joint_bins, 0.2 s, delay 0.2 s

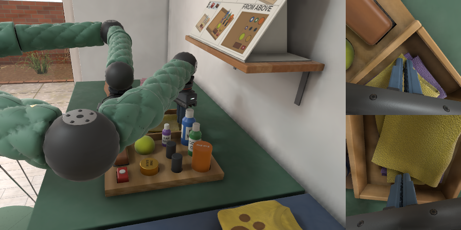R joints 86 36 -85 95 -94 93 -142, 834 -133 50, 0 0 -100, -34 94 0, 2. L joints 94 13 -97 107 92 -83 129, 616 -172 33, -1 0 -100, -57 82 0, 5. Torso joints 522. Base. Camera 587 -893 460, 24 86 -44, 97 -25 4

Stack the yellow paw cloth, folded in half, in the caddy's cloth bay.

128 129 129 129 129 129 146 21 128 128 128 128 128 128 128 7 128 128 128 128
